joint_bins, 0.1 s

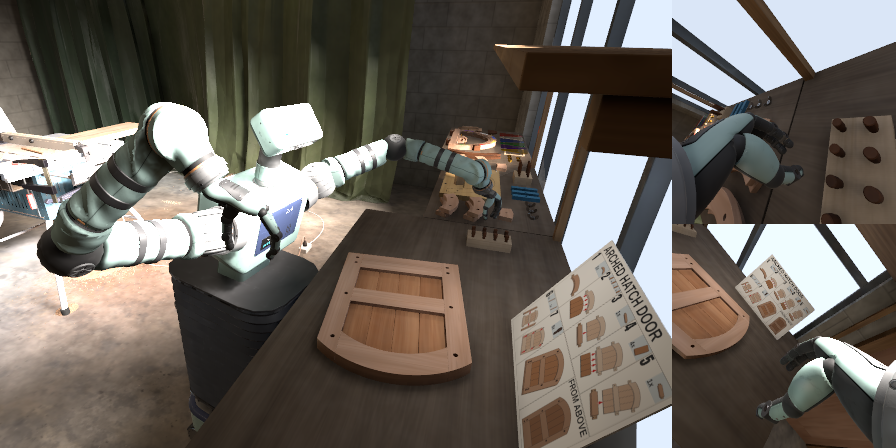R joints 127 115 -61 106 154 -117 51, 403 -382 347, 0 0 -100, 96 29 0, 59, tips 12 3 104, 18 75 105, 3 75 105. L joints 116 84 -114 66 101 -73 93, 628 588 85, 0 0 -100, -48 -88 0, 26, tips 13 -20 104, 20 -58 106, 5 -59 105. Torso joints 129. Base. Camera 788 -775 641, -46 78 -43, 86 51 1

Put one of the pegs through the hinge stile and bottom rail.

128 128 128 128 128 128 128 184 128 128 128 128 128 128 128 128 128 128 128 128 128 128 128 128 82 128 128 128 128 128 128 128 128 128 128 134 135 125
